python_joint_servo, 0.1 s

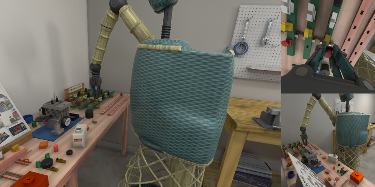R joints 141 -6 -2 118 14 -24 67, 644 -208 123, -1 -1 -100, -98 -21 1, 20. Torso joints 651. Base. Camera -151 749 529, 36 -88 -29, -91 -40 7
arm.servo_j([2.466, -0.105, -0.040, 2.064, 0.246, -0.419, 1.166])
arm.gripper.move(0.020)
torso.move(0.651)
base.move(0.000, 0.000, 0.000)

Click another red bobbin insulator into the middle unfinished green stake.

arm.servo_j([2.424, -0.146, -0.020, 1.962, 0.263, -0.472, 1.203])
arm.gripper.move(0.000)
